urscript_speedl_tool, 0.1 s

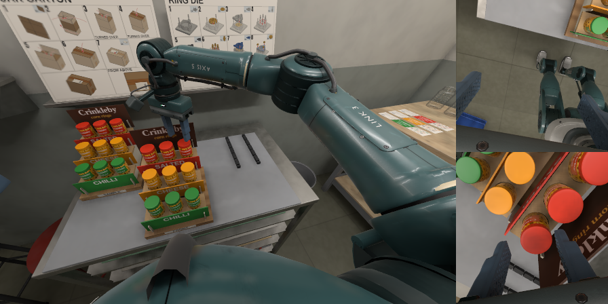R -153 281 383, 0 100 0, -90 0 43, 51. L -353 159 97, 0 100 0, 96 0 26, 110. Base. Head -15 43. Camera 552, 0 68 73, 100 0 0

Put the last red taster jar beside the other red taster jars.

speedl(in_tool([-0.002, 0.003, -0.004, 0.00, 0.00, 0.00]), a=5) # right
rq_move(137) # right
speedl(in_tool([0.000, 0.000, 0.000, 0.00, 0.00, 0.00]), a=5) # left
rq_move(0) # left
set_base([0.000, 0.000, 0.00])
set_head([0.00, 0.00])
